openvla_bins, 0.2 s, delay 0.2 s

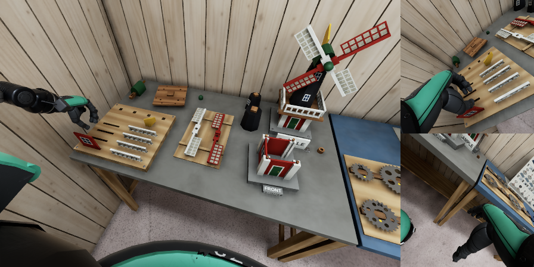R 464 507 430, 0 64 77, 29 -73 61, 96, tips 15 -12 123, 21 106 124, 4 106 125, -13 107 122, -28 104 102. L -390 -37 623, 0 65 76, -28 73 -62, 17, tips 15 -31 124, 23 -63 126, 7 -63 126, -10 -40 66, -21 -39 60. Base. Head 17 49. Camera 1455, 0 -65 -76

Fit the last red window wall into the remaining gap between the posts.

128 128 128 128 128 128 255 128 128 128 128 128 128 128 128 128 128 128 128 128 128 128 111 138 144 128 128 128 45 128 128 128 128 128 128 128 128 128 128 128 128 128 128 128 128 128 128 128 128
